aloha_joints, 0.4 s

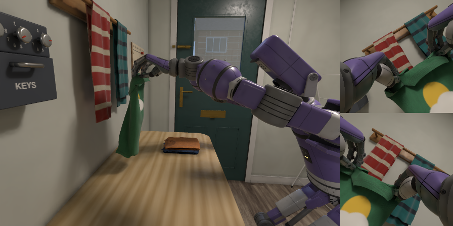R joints 132 23 -67 69 26 -47 54, 782 -74 441, 80 13 -59, 59 5 81, 0, tips 16 45 122, 21 61 126, 3 59 125, -13 54 121. L joints 140 25 -82 69 32 -41 63, 782 73 440, 79 -15 -59, -59 6 -81, 0, tips 16 -44 122, 19 -59 126, 5 -58 125, -13 -52 122. Torso joints 338. Base. Camera 615 787 449, 5 -98 -21, -100 -6 2
[2.437, 0.445, -1.437, 1.211, 0.555, -0.717, 1.107, 0.00, 0.016, -0.044, 0.122, 0.019, -0.059, 0.126, 0.005, -0.058, 0.125, -0.013, -0.052, 0.122, 2.300, 0.398, -1.178, 1.210, 0.461, -0.821, 0.942, 0.00, 0.016, 0.045, 0.122, 0.021, 0.061, 0.126, 0.003, 0.059, 0.125, -0.013, 0.054, 0.121, 0.338, 0.000, 0.000, 0.000]

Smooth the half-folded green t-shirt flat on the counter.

[2.440, 0.435, -1.435, 1.191, 0.558, -0.711, 1.099, 0.00, 0.019, -0.065, 0.111, 0.020, -0.040, 0.118, 0.005, -0.050, 0.122, -0.013, -0.053, 0.122, 2.304, 0.390, -1.176, 1.192, 0.460, -0.812, 0.937, 0.00, 0.019, 0.066, 0.111, 0.020, 0.041, 0.118, 0.004, 0.052, 0.121, -0.013, 0.054, 0.122, 0.338, 0.000, 0.000, 0.000]
